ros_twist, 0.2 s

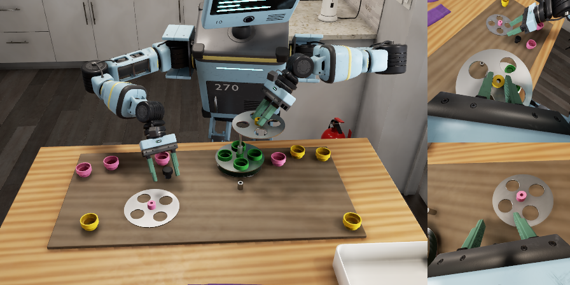R 591 -197 69, 57 32 -75, 48 -88 -1, 62. L 453 82 211, 36 -56 -75, -84 -54 0, 25. Base. Camera 1614 87 920, -82 -10 -57, -12 99 -1

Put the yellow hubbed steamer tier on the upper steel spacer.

right_twist: {linear: {x: 0.171, y: -0.168, z: 0.002}, angular: {x: 0.00, y: 0.01, z: -0.64}}
right_gripper: {position: 0.062}
left_twist: {linear: {x: -0.066, y: -0.160, z: -0.023}, angular: {x: 0.01, y: 0.00, z: -0.05}}
left_gripper: {position: 0.000}
cmd_vel: {linear: {x: 0.000, y: 0.000}, angular: {z: 0.00}}
